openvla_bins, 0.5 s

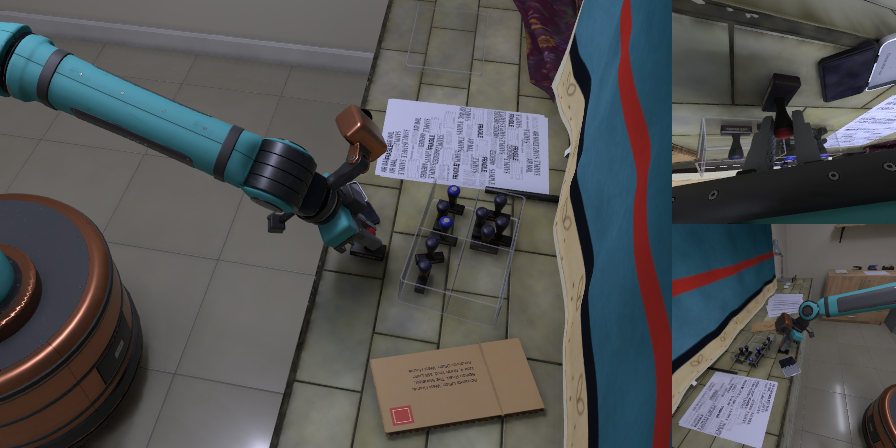R 54 18 1097, 59 38 72, -27 -74 61, 19. Camera 1750, -1 -64 -77

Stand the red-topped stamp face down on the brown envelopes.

137 112 78 128 137 140 0
